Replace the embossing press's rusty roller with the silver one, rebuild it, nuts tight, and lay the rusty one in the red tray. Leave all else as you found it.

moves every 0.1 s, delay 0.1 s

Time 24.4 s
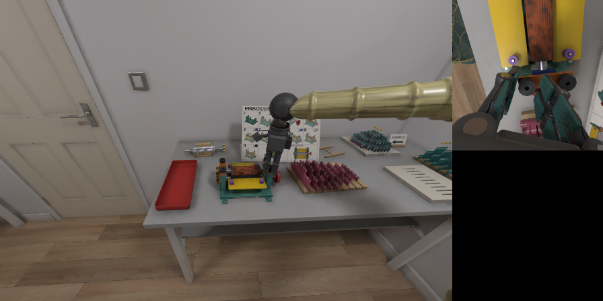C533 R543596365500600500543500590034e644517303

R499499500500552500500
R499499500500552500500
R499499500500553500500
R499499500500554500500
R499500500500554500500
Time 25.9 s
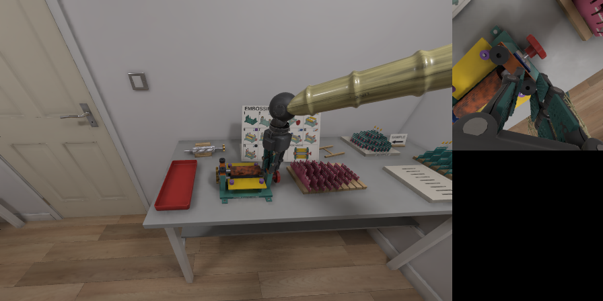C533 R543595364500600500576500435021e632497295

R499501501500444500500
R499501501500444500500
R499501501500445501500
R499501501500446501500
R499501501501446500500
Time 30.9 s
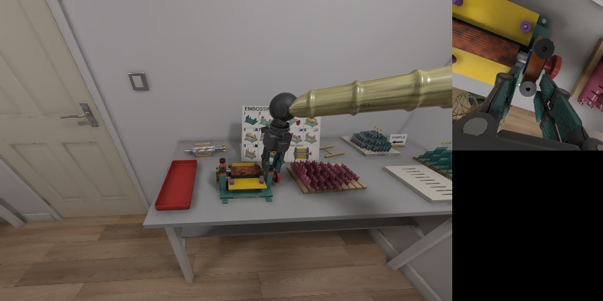C533 R543595365499600499600501502034e639507299

R499499499500554499500
R499500500500554500500
R499500500500554500500e482477490
R500500500500554500500
R499499500500543500466
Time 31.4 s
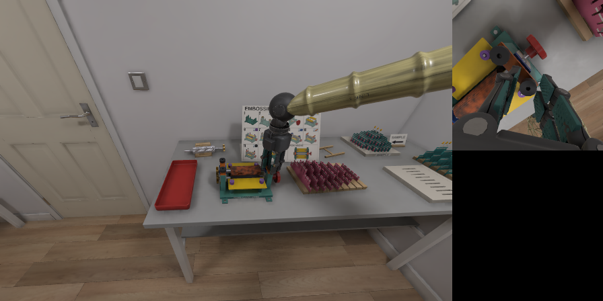C533 R543595365500600500552500415034e630493294

R499499499500504500500
R500500500500464500500
R501501501500447500500
R499501500500444500500
R499501501500444500500
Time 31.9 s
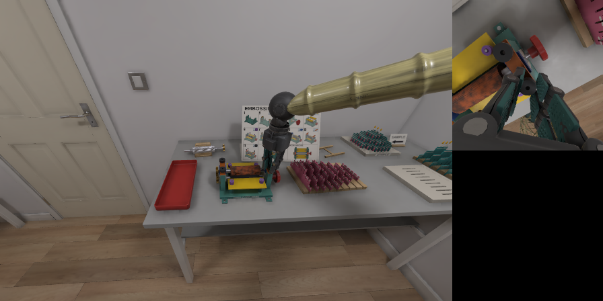C533 R543595364500600500576499435021e631495295

R499501501500444501500
R499501501500444501500
R499501501500445500500
R499501501500446501500
R499500501500446501500
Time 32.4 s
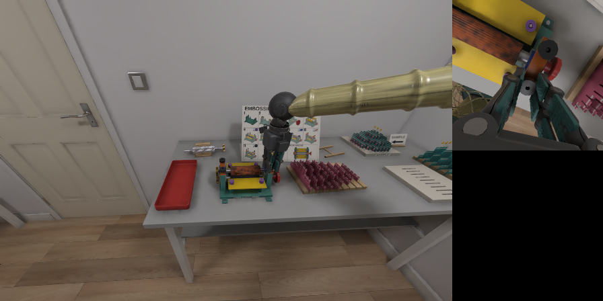C533 R543595364501600499595500533021e639508300

R499500500501447501500
R499500500500447501500
R499500500500447501500
R499499500500447501500e509521507
R499499500500447500500
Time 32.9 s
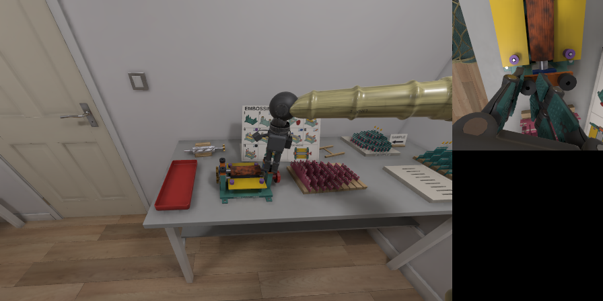C533 R543595364500600500524500597021e645518303

R499499500500447501500
R499498500500447501500
R499498500500447500500
R499498500500448500500
R499498500500448501500
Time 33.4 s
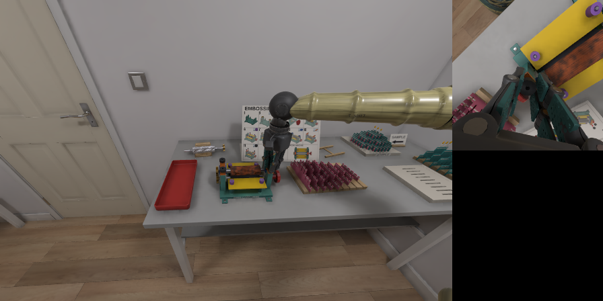C533 R543595364500600500430501572021e647526307

R499497500500448500500
R500497500500448500500e504514505
R500497500500448501500
R500496500500448500500
R500496500500448500500
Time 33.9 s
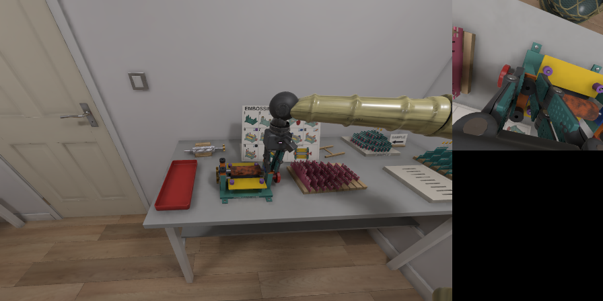C533 R543595364500600499402500480021e649534309

R500497500500449500500
R500500500500455500500
R499500500500474500500
hold
R499500499
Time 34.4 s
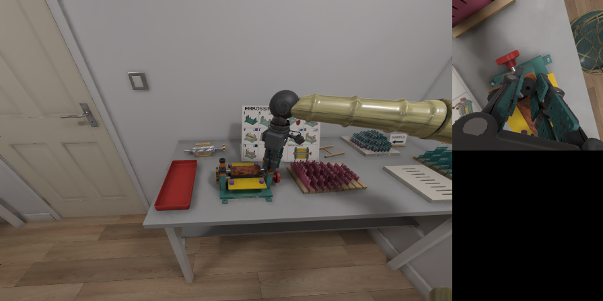C533 R543594365500600500440500420021e650538311

hold
hold
R498490497500503500500
R495480492500506500500
R486481480500512500500e497489498
R478490467500518500500
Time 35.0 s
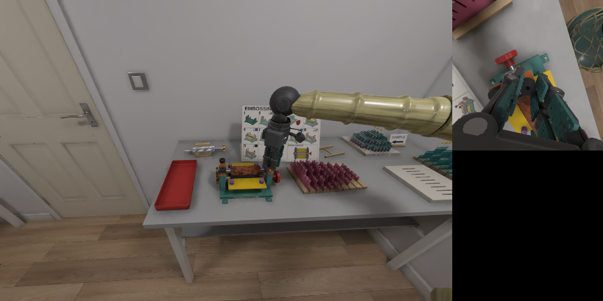C533 R541588362500600500434500425021e649534310

R475503462500521500500
R475515463499522500500
R480530472499522500500
R487542481499522501500
R492549488500523501500
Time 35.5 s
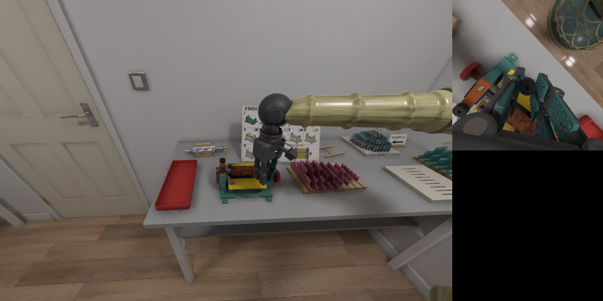C533 R530597344501600500410501457021e645530313

R495549493500522501500
R497546496500520500500e497515513
R499539498500517500500
R499528499500510501500
R499518499500504500500
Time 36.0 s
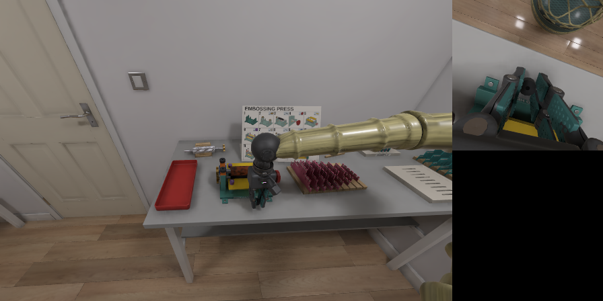C533 R528620341500600499400500491021e643536318

R500508500
hold
hold
R500502500500500500513
hold
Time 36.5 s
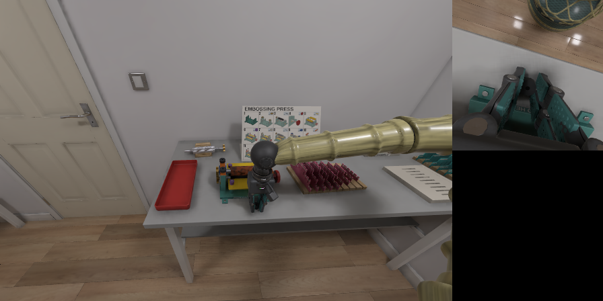C533 R528624341500600499400500494021e642537320

R500502500
hold
hold
hold
R500486500500505500500
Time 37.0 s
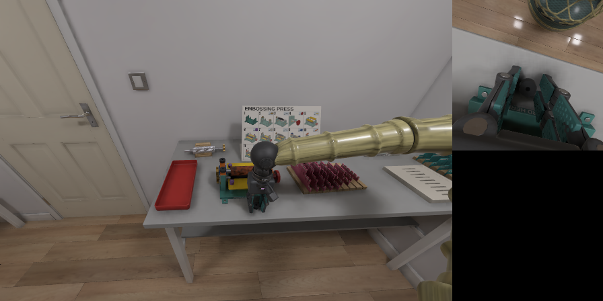C533 R528624341500600499400500494034e642537320

R500470500500512500504
R499455500500524500500
R499446500500536500500
R500442501500542500500
R500442501499543500500
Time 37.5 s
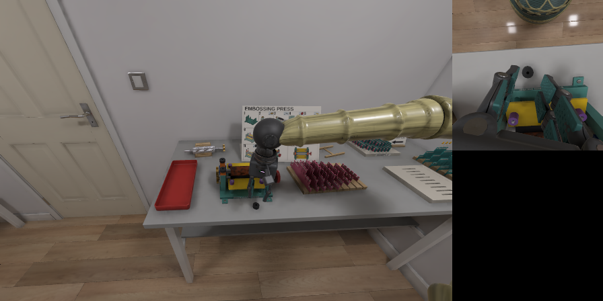C533 R528600341500600500411500545038e643524310

R500442502499543500500
R500442503500543500500
R501442504500543500500e494471478
R502443505499543500500
R503443508499543500500
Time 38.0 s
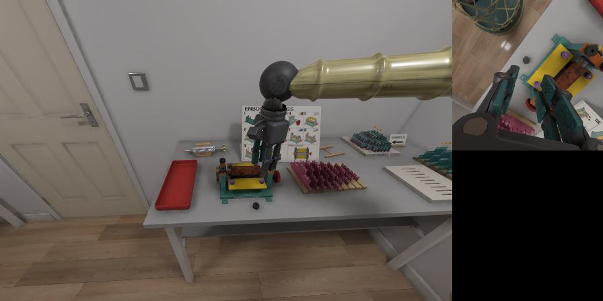C533 R528571343499600500465500594038e641510300

R503444511500543499500
R506447517500543499500
R509455526500543499500
R515473540500543500500
R518493549500542500500
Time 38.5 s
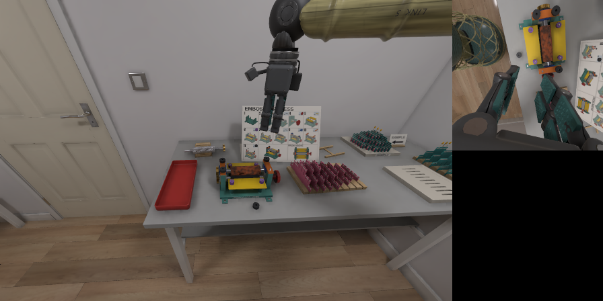C533 R533542356499600500553501585038e633492289

R519510551500543499500
R517523545500543499500
R512539533501543499500
R507552521501543499500
R504558513501543500500
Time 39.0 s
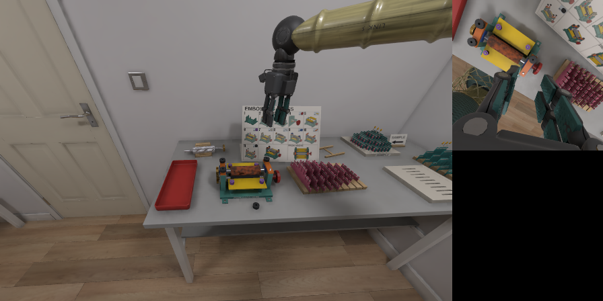C533 R541554376500600499597500526038e627489291

R502559507501542500500
R501559503500542500500
R500556502500540500500
R499545501501530499500
R499532499501520499500
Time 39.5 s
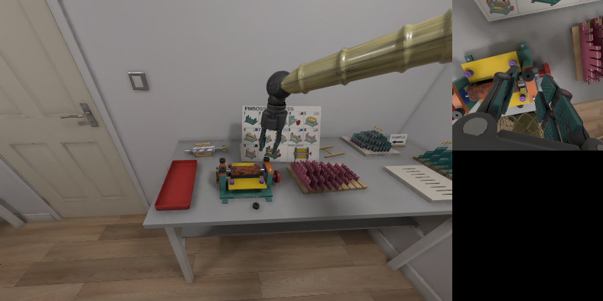C533 R542585380500600499587500450038e619486295

R500517498500510500500
hold
R500500500
hold
R499500500
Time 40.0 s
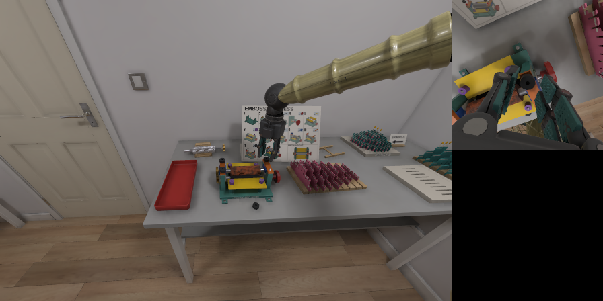C533 R542591379500600500580500439038e615485297

R500503500
R500506500
R500509500
R500510500
R500507500
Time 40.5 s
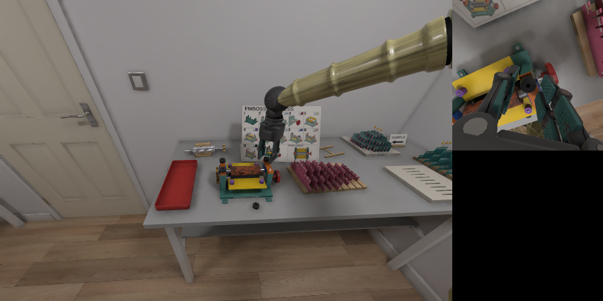C533 R542594380500600499580500440038e615486298

R500504499
R499502499
hold
hold
R500499500500500500462
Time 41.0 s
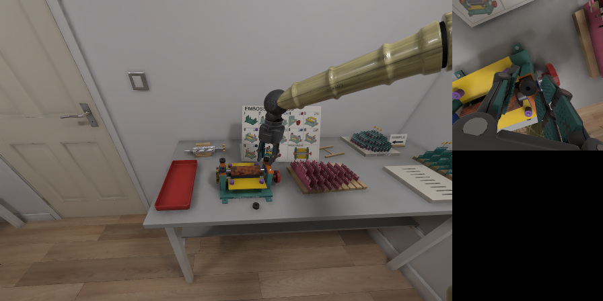C533 R542596379500600500580500440038e615486299

hold
R500500500
hold
hold
hold
R499500500501477500500
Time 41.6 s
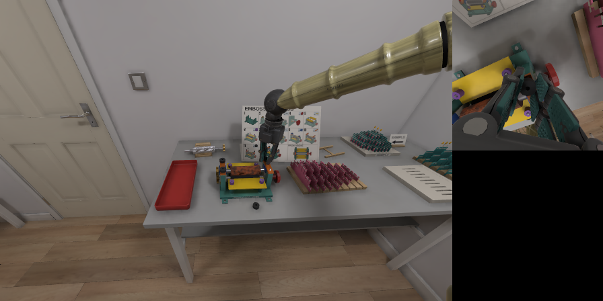C533 R542596379500600499580500439021e615486299

R499500500501454500500
R500500500500445501500
R500500500500444501500
R500500500500444501500
R499500500500446501500
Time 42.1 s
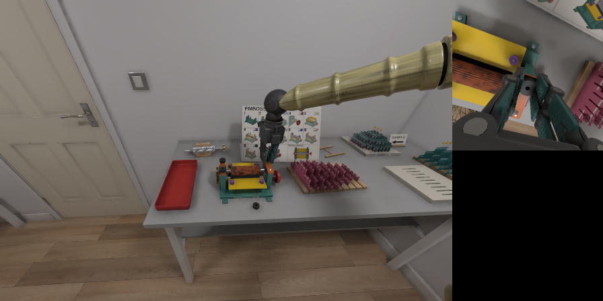C533 R542596379500600500598500522021e626497303

R499500500500445500500
R500500500500445500500
R500500500500446500500
R500500500500448500500
R500500500500448500500
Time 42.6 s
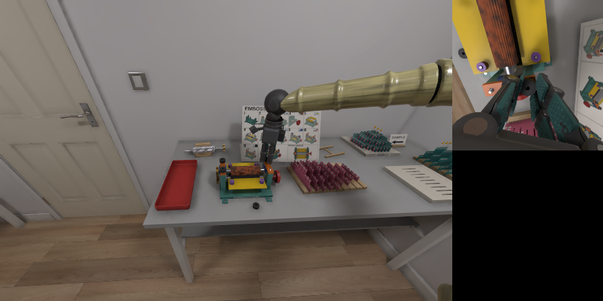C533 R542596379500600500531500595021e635510308

R500500500500448500500
R500500500500448500500
R500500500500448500500
R500500500500447500500
R500500500500447500500
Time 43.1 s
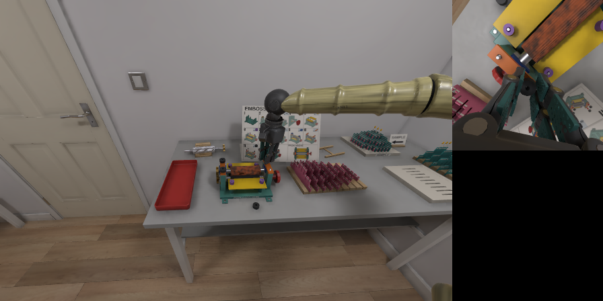C533 R542596379500600500437500578021e640520311

R500500500500448500500
R500500500500448500500
R500500500500448500500
R500500500500449500500
R500500500501449500500
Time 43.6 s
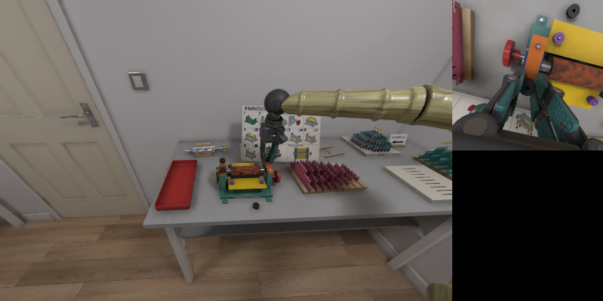C533 R542596379500600499401500489021e642528314

R500500500501448500500
R500500500500455500500
R500500500500477500500
hold
R501500500500499500500
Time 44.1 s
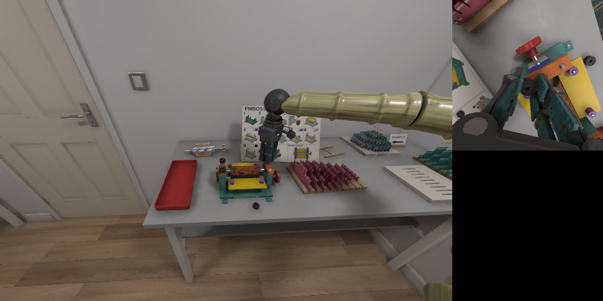C533 R542596379500600500431500427021e644533316

hold
hold
R500500500500502500513
R500500500500506500500
R500500500500524500500
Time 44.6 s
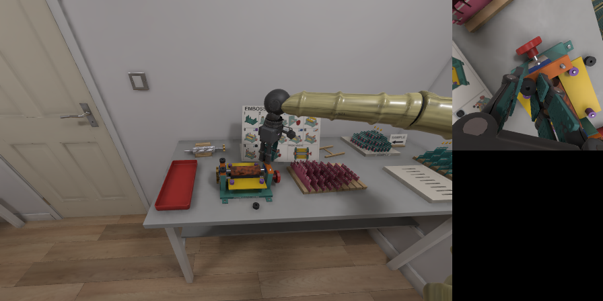C533 R542596379500600500430500428029e644533316

R500500500500542500500
R499499499500550500500
R499499500500552500500
R499500500500552500500
R499499500500552500500
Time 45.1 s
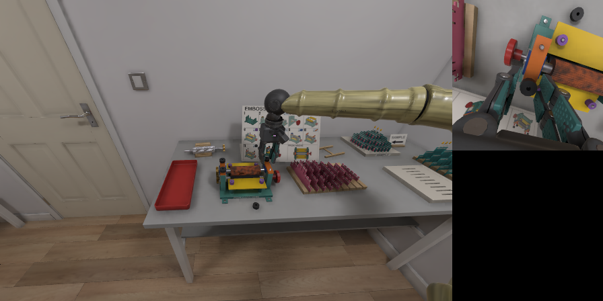C533 R542596380500600500401500513034e642526313

R500499499500552500500
R500500500500552500500
R499500500500552500500
R499499500500552500500e495488496
R499499499500551500500
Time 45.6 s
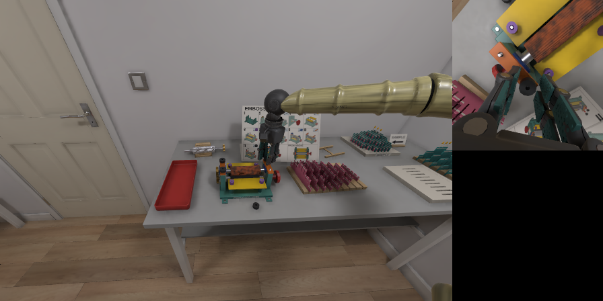C533 R542596380500600500448500586034e639519311

R500500499500551500500
R499499500500552500500
R499499500500552500500
R499499500500552500500
R500500500500553500500
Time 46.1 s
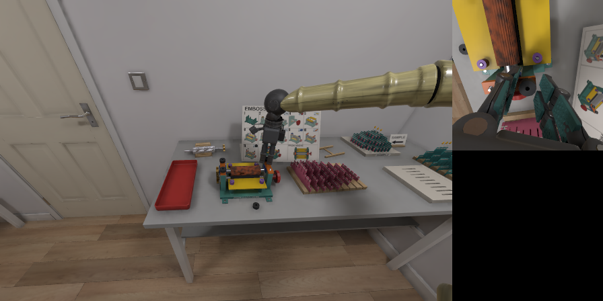C533 R542596379500600500544500590034e635511308

R500500500500553500500
R499499500500554500500
R499499499500554500500
R499499499500554500500
R500499500500554500500
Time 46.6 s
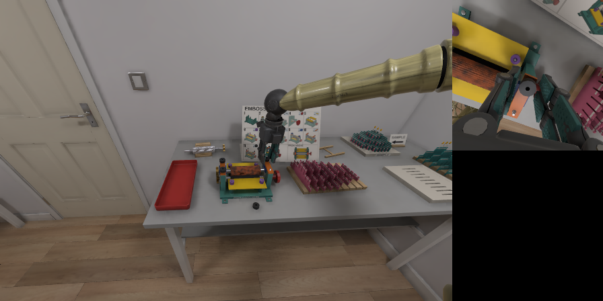C533 R542596379500600500600500498034e625496303

R500500500500554500500e472471489
R499500500500555500500
R499499500500555499500
R499499500500554499500
R499500500500554500500
